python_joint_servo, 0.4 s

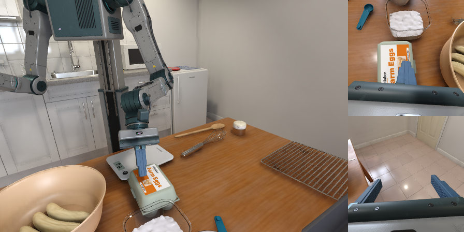R joints 13 7 101 18 -55 164, 698 -244 268, 85 18 -50, 24 -97 6, 110. L joints 6 22 88 7 -62 34, 599 459 96, 52 24 -82, 50 -86 6, 0. Torso joints 886. Camera 1021 646 432, -91 -20 -35, -20 98 -2
right.servo_j([0.230, 0.118, 1.765, 0.321, -0.958, 2.865])
right.gripper.move(0.110)
left.servo_j([0.102, 0.391, 1.537, 0.122, -1.084, 0.588])
left.gripper.move(0.000)
torso.move(0.886)

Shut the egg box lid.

left.servo_j([0.061, 0.438, 1.716, 0.151, -1.223, 0.629])
left.gripper.move(0.040)
